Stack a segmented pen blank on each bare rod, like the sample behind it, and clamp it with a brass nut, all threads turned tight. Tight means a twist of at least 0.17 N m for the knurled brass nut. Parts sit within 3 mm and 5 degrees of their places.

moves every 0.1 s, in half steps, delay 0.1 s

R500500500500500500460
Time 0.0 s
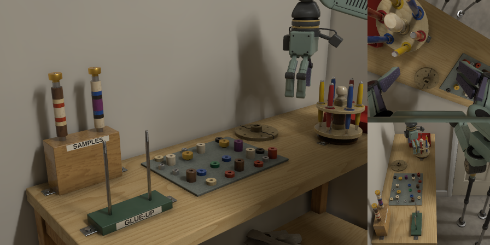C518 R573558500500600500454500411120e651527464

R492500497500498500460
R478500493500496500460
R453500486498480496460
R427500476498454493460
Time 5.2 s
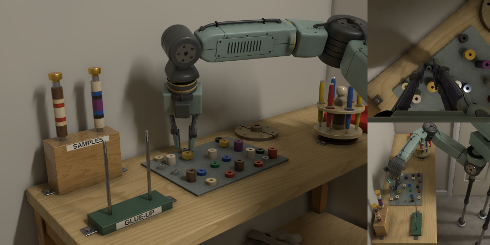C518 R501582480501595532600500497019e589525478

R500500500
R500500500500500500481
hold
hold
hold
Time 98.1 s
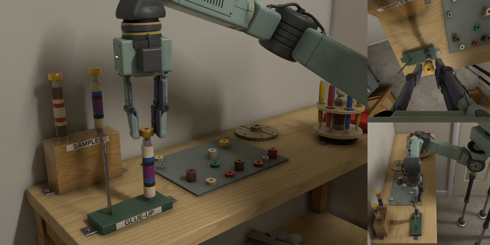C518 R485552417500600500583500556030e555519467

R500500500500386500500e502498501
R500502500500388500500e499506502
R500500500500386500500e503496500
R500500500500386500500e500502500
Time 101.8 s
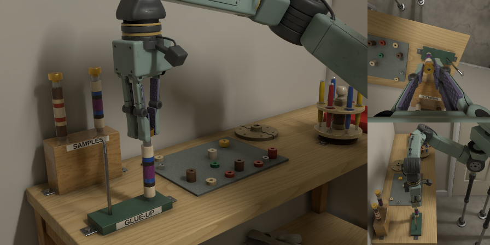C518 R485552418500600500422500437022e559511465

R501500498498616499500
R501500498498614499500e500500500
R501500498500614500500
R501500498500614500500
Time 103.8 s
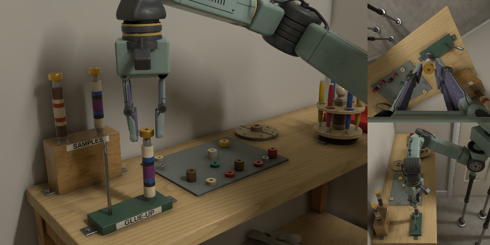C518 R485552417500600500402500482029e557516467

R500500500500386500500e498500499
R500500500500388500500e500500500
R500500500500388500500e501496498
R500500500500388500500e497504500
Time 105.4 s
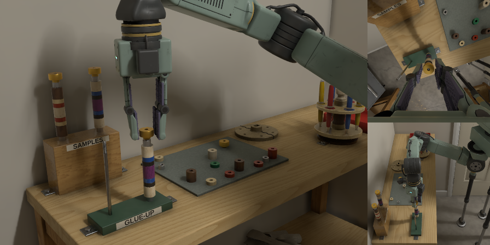C518 R485552417500600500588500547029e555519467

R500500500500386500500e500500500
R500500500500388500500e501496498
R500500500500386500500e500498500
R500500500500388500500e492514501
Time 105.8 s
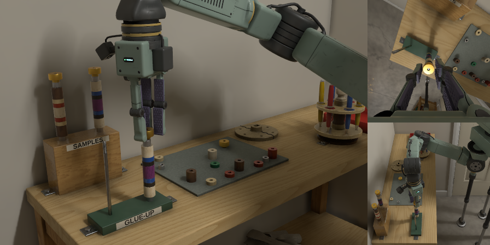C518 R485552417500600500533500594029e555519467

R500500500500388500500e488526503
R500502500500394500500e499506502
R500500500500432500500e506488499
R500498500500474500500
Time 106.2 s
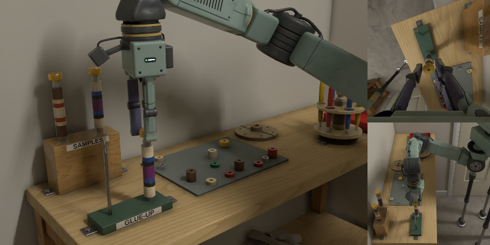C518 R485552417500600500458500591029e554522467

hold
hold
R500500500500502500470
hold
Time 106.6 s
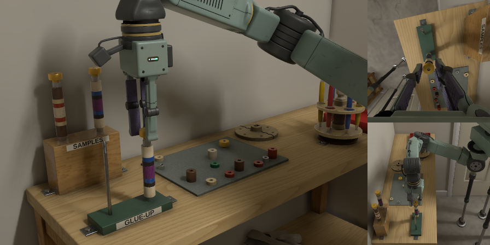C518 R485552417500600500454500589029e555520467

hold
R500500500500508500500
R500500500500546500500e510482497
R500500500500588500500
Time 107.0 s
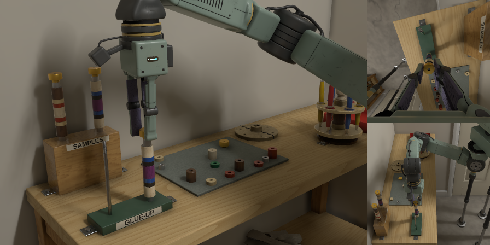C518 R485552417500600500460500592023e555520467

R500500500500608500500e518466494
R500500500500612500500
R500500500500612500500e517462491
R500500500500614500500e508480496
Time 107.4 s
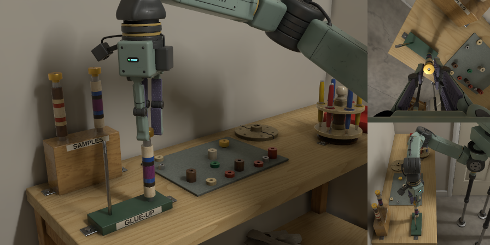C518 R485552417500600499537501593022e558514466

R502500501501612498500
R502500501501612498500e498502499
R502500501500614500500
R502500501500612500500e499504502
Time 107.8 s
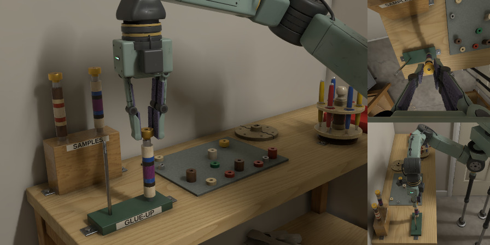C518 R485552417500600500594500535022e559511465

R502500501500614500500
R502500501500614500500e494506501
R502500501498612499500
R503500500498614499500e499504502
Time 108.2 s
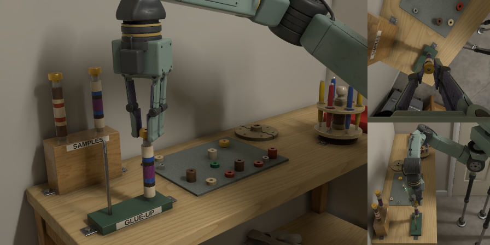C518 R485552417500600500589500454022e559511465

R503500500500614500500
R503500500500614500500e499504502
R503500500498614499500
R503500500498612499500e497502500
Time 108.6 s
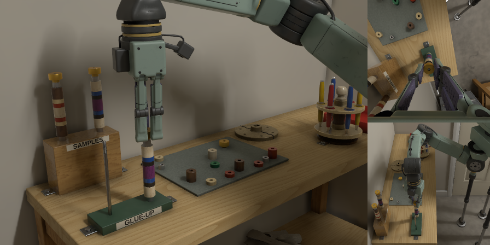C518 R485552418500600500514500401022e560510465

R501500498498612499500
R501500498498614499500e497504500
R501500498500612500500e495512503
R501500498500612500500e497506500
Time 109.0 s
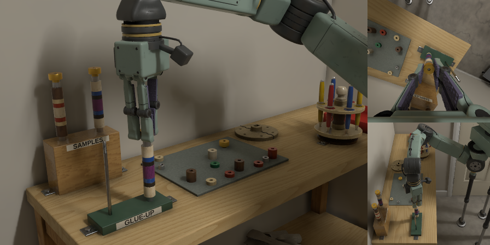C518 R485552418500600500436500423022e559511465

R501500498498614499500e500502500
R501500498498614499500e500498500
R500500500500614500500e499502502
R500502500500614500500
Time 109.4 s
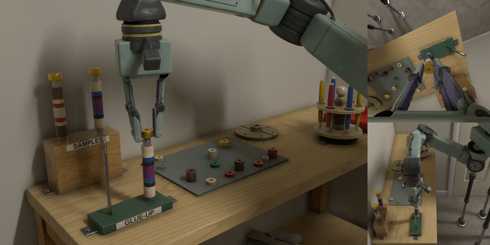C518 R485552418500600500401500485022e559511465

R500502500500614500500
R500502500500606500500
R500502500500566500500
hold
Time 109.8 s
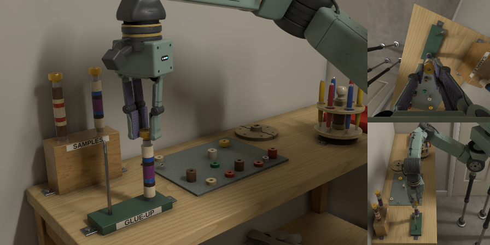C518 R485552417500600500421500561022e561506464

hold
hold
R500500500500500500510
R500500500500500500507
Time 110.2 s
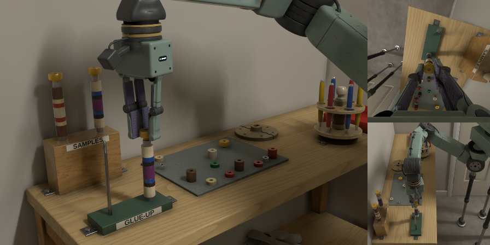C518 R485552417500600500422500563022e562506464

hold
R500500500
R500500500500474500500
R500500500500430500500
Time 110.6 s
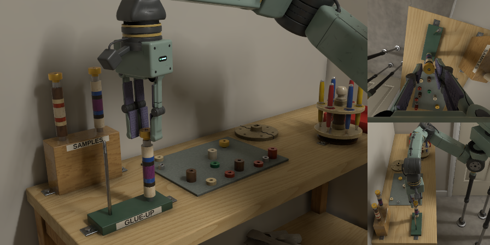C518 R485552417500600500421500561029e562506464

R500500500500398500500e484538513
R500502500500386500500
R500500500500386500500e483538509
R500500500500386500500
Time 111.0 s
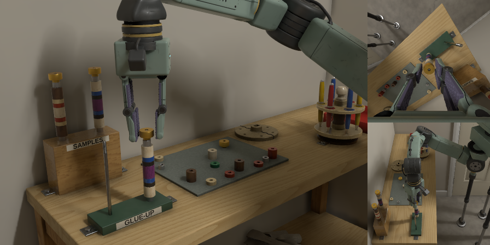C518 R485552417500600500402500481029e558515466

R500500500500388500500e485532506
R498502499500386500500e489518501
R500500500500388500500e496502499
R500500500500386500500e500498500
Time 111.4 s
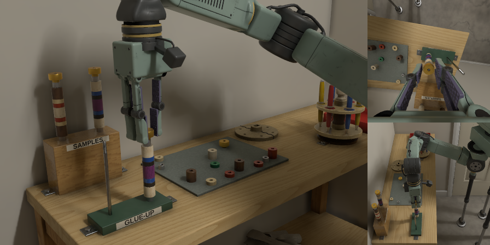C518 R485552417500600500439500420029e555520467

R500500500502388501500e501496498
R500500500502388501500e496506499
R500500500500386500500e503496500
R500500500500386500500
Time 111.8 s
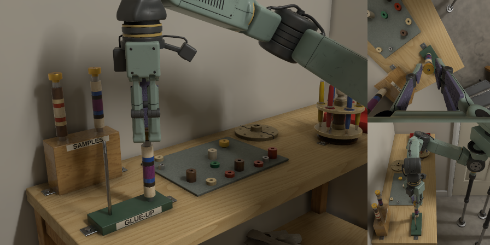C518 R485552417500600500528500404029e555520467

R500500500500388500500e500498500
R500502500500388500500e501496498
R500500500502388501500e504490498
R500500500500388500500e500500500
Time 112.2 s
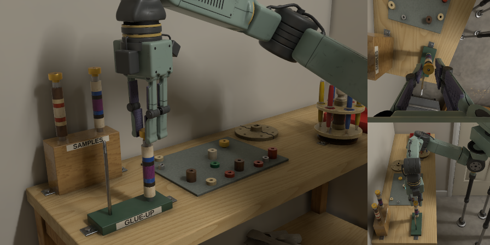C518 R485552417500600500585500447029e555520467

R500498500500386500500e498500499
R500500500500386500500e500500500
R500500500500384500500e497506500
R500500500500388500500e500498500
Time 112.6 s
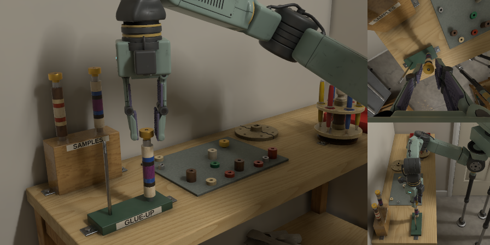C518 R485552417500600500596500528029e555519467

R500500500500388500500e499504502
R500500500500386500500e502500501
R500502500500388500500e500502500
R499500502500388500500e502502501
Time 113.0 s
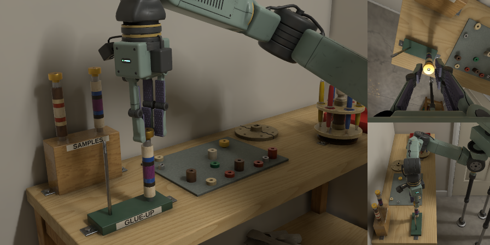C518 R485552417500600500534500594029e555520467

R500498500500386500500e502500501
R500500500500388500500e494510501
R500500500500414500500
R500500500500456500500
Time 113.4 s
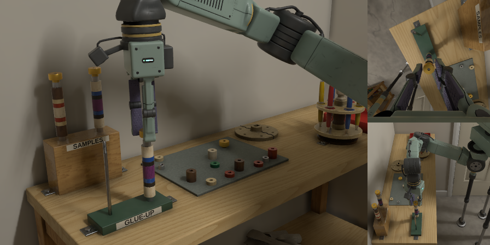C518 R485552417500600500459500591029e554522467

R500500500500488500500
hold
hold
R500500500500500500470
hold
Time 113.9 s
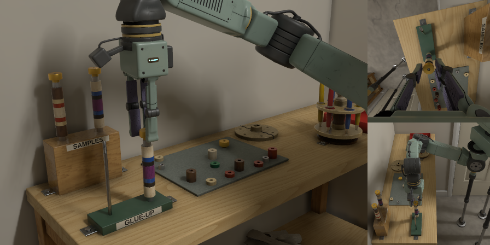C518 R485552418500600500454500589029e554523467

hold
R500500500500510500500
R500500500500548500500e513480500
R500500500500588500500
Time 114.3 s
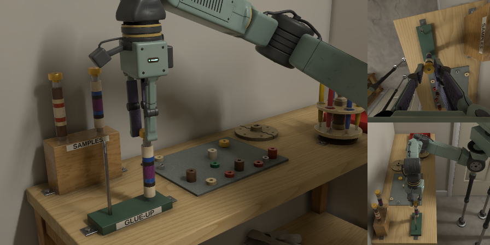C518 R485552417500600500456500590023e554523467

R500500500500610500500e518466496
R500500500500612500500
R500500500500614500500e519462492
R500500500500612500500
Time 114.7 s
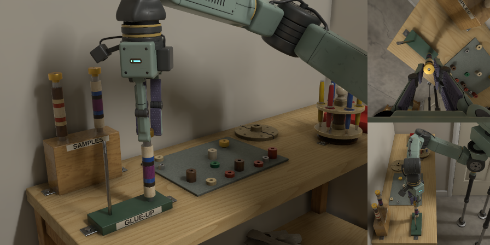C518 R485552417500600500538500593022e558514466

R502500501500610500500e508484496
R502500501500612500500
R502500501500614500500e500500500
R502500501500614500500
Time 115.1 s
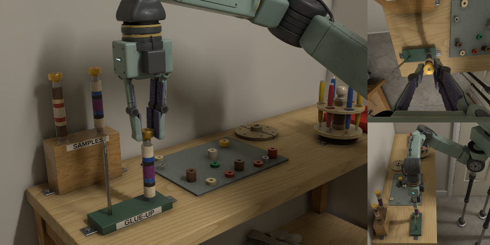C518 R485552417500600500589500545022e559511465

R502500501500616500500e499504502
R502500501500612500500
R502500501500614500500e499504502
R502500501500612500500
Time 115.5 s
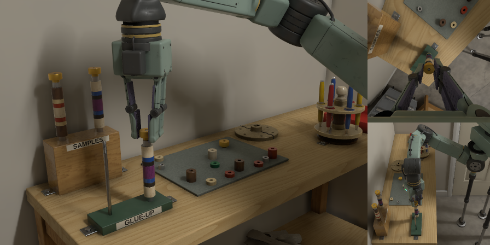C518 R485552417500600500589500454022e559511465

R503500500500614500500e499502502
R503500500498612499500e499504502
R503500500498614499500e498508503
R503500500500614500500
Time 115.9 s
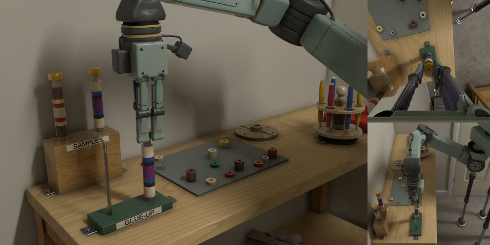C518 R485552417500600500524500403022e559511465

R503500500500612500500e499502502
R503500500500612500500
R501500498498614499500e497504500
R501500498498612499500e500502500
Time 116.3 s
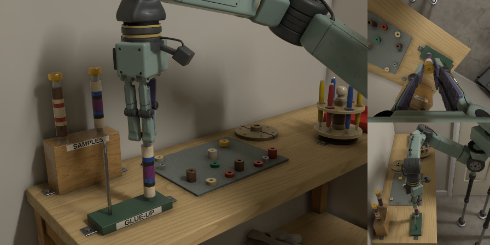C518 R485552418500600500453500412022e560510465

R501500498500612500500e499504502
R501500498500614500500e498508503
R501500498500612500500e499504502
R501500498500614500500
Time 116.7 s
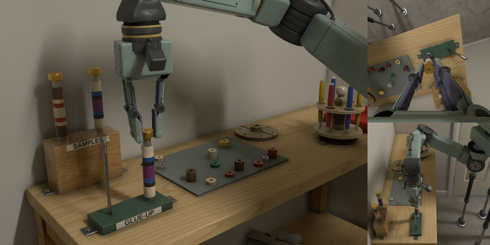C518 R485552418500600500403500475022e559511465

R500500500500612500500e508486496
R500500500500606500500e504492498
R500500500500568500500
hold
